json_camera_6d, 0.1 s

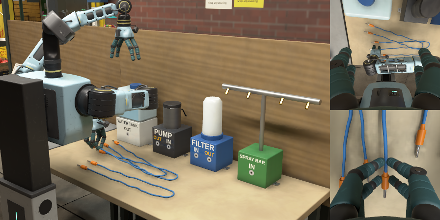R -314 164 1940, 6 97 24, -61 22 -76, 1, tips 19 -7 132, 19 10 132, -19 13 130, -19 -12 130. L -181 -244 1911, 1 96 27, 79 16 -59, 112, tips 19 66 131, 19 -66 131, -19 -66 131, -19 66 131. Base. Camera 735, -1 -96 -27
{"right": {"position": [-0.314, 0.164, 1.940], "rotation": [0.792, 0.097, -0.602, -0.607, 0.223, -0.763], "gripper": 0.001, "thumb": [0.019, -0.007, 0.132], "index": [0.019, 0.010, 0.132], "middle": [-0.019, 0.013, 0.130], "ring": [-0.019, -0.012, 0.130]}, "left": {"position": [-0.181, -0.244, 1.911], "rotation": [0.611, -0.216, 0.761, 0.791, 0.159, -0.590], "gripper": 0.112, "thumb": [0.019, 0.066, 0.131], "index": [0.019, -0.066, 0.131], "middle": [-0.019, -0.066, 0.131], "ring": [-0.019, 0.066, 0.131]}, "base": [0.000, 0.000, 0.000]}

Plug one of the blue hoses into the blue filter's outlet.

{"right": {"position": [-0.284, 0.139, 1.916], "rotation": [0.713, 0.122, -0.690, -0.699, 0.201, -0.687], "gripper": 0.000, "thumb": [0.019, 0.032, 0.100], "index": [0.019, -0.039, 0.081], "middle": [-0.019, -0.033, 0.088], "ring": [-0.019, 0.033, 0.089]}, "left": {"position": [-0.181, -0.244, 1.911], "rotation": [0.611, -0.216, 0.761, 0.791, 0.160, -0.590], "gripper": 0.112, "thumb": [0.019, 0.066, 0.131], "index": [0.019, -0.066, 0.131], "middle": [-0.019, -0.066, 0.131], "ring": [-0.019, 0.066, 0.131]}, "base": [0.000, 0.000, 0.000]}
